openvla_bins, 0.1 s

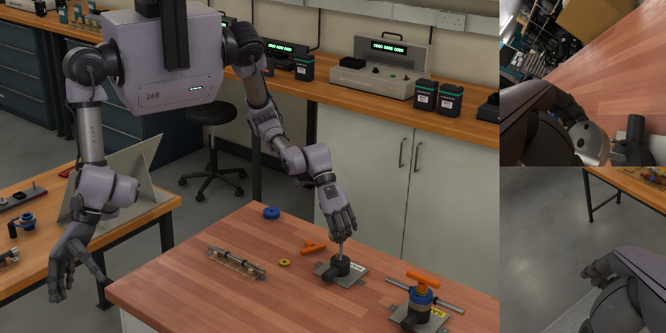R -363 253 1343, 36 91 -22, -88 40 24, 96, tips 15 -12 123, 26 105 124, 5 106 125, -16 106 122, -40 102 103. L 247 186 1796, 33 88 35, -5 -35 94, 51, tips 15 -15 124, 23 -80 125, 5 -81 125, -13 -73 122, -34 -74 110. Base. Camera 2024, -2 -90 -44

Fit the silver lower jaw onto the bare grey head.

128 128 128 128 128 128 255 128 128 128 128 128 128 128 128 128 128 128 128 128 128 128 128 128 128 128 128 128 95 128 128 128 128 128 128 128 128 128 128 128 128 128 128 128 128 128 128
